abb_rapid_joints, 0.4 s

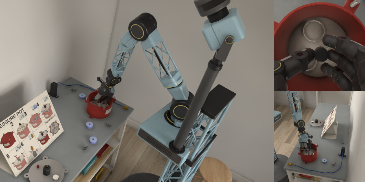R joints -23 38 -20 130 129 7 -24, 621 29 108, 31 -7 -95, -9 -99 4, 20, tips 0 -20 175, 30 14 176, 0 23 179, -30 14 176. Torso joints 593. Camera -314 1270 1355, 39 -72 -58, -77 -60 23
MoveAbsJ [-22.9,38.1,-19.5,130.5,128.7,6.6,-24.1], vmax, fine, tool0;
g_MoveTo 19.9;
Set_thumb [0.0,-19.8,175.1];
Set_index [30.3,13.8,175.8];
Set_middle [0.0,23.4,178.6];
Set_ring [-30.3,13.8,175.8];
Set_torso [593.5];

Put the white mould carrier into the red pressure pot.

MoveAbsJ [-25.1,39.9,-21.9,130.4,130.0,8.6,-24.2], vmax, fine, tool0;
g_MoveTo 5.3;
Set_thumb [0.0,-12.0,171.8];
Set_index [30.3,14.6,175.9];
Set_middle [0.0,9.8,174.3];
Set_ring [-30.3,14.6,175.9];
